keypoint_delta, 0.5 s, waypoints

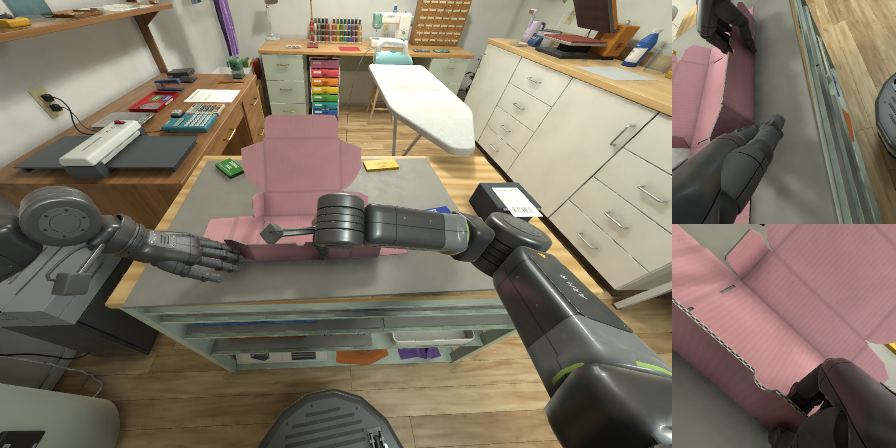R -18 438 302, 1 100 -8, -17 8 98, 0, tips 16 41 123, 20 53 125, 5 52 124, -12 50 122, -28 51 109. L -296 436 227, -16 98 -8, -89 -18 -41, 28, tips 55 -104 74, 26 -141 100, 5 -153 102, -16 -145 98, -39 -121 88. Base. Head -9 39. Camera 468, 2 74 67, 100 -3 0

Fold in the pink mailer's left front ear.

R500507500502500498502501498t504535479i499479489m500492496r500494497l500501500 L526500593486500531503502498t500500500i500497496m500500500r498499499l499498496 B500500500
